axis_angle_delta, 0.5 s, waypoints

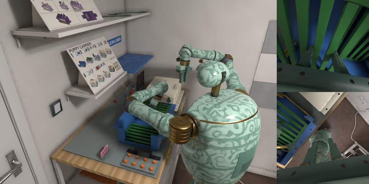R 440 -172 1197, 0 1 -100, -3 -100 -1, 29. L 500 68 1007, 28 20 -94, -57 82 0, 47. Base. Camera -386 783 1728, 74 -51 -45, -57 -82 -1

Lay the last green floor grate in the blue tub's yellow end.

right position: 0.0 0.0 0.0
left position: -0.1 0.0 -7.3; rotation: -0.73 -0.61 -0.29 0.2; gripper: 3.7
base: 0.0 0.0 0.0
